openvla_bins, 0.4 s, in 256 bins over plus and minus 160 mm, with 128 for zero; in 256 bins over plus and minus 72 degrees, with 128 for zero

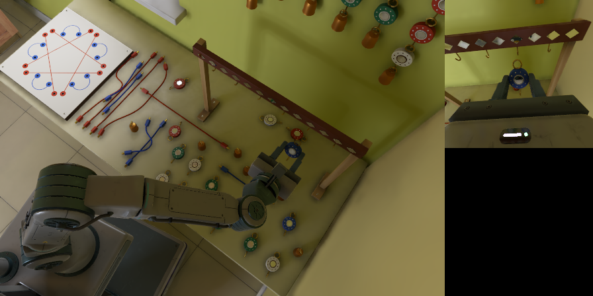R 175 10 861, 56 -58 59, 80 56 -21, 41. Base. Camera 1131, -1 -36 -93

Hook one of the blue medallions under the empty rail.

142 112 133 124 126 130 85 128 128 128
